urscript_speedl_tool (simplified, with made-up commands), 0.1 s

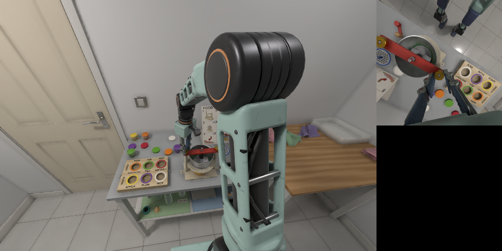R -13 500 467, -1 100 0, -59 0 -80, 28. Base. Camera 1558, 0 59 81, 100 0 0

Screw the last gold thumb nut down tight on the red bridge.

speedl(in_tool([-0.007, 0.005, 0.000, 0.00, -0.03, -0.34]), a=5)
rq_move(184)
set_base([0.000, 0.000, 0.00])
